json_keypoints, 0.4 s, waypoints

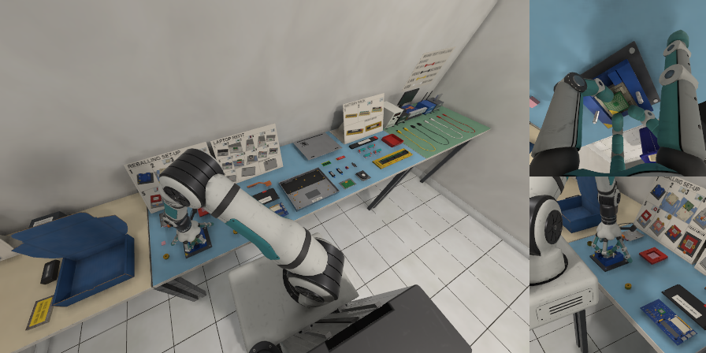R 444 353 38, 0 0 -100, -99 -15 0, 31, tips 0 -24 133, 99 -32 141, 14 19 133, -13 18 132, -100 -33 140. Base. Camera 13 160 916, 59 -25 -77, -39 -92 0
{"arm": {"points": [444.5, 353.1, 158.0, 469.1, 356.6, 37.8, 418.8, 349.0, 38.1], "thumb": [0.0, -23.8, 132.8], "index": [99.3, -31.9, 140.5], "middle": [14.0, 19.5, 132.6], "ring": [-13.3, 18.1, 132.5], "little": [-100.2, -32.9, 139.8]}, "base": [0.0, 0.0, 0.000]}

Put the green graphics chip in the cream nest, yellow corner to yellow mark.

{"arm": {"points": [444.1, 352.5, 153.8, 461.5, 354.8, 33.7, 425.5, 349.4, 33.9], "thumb": [0.0, -18.3, 129.7], "index": [99.9, -32.0, 140.4], "middle": [11.1, 15.3, 129.5], "ring": [-12.3, 13.2, 129.7], "little": [-100.8, -32.7, 139.4]}, "base": [0.0, -0.1, 0.000]}
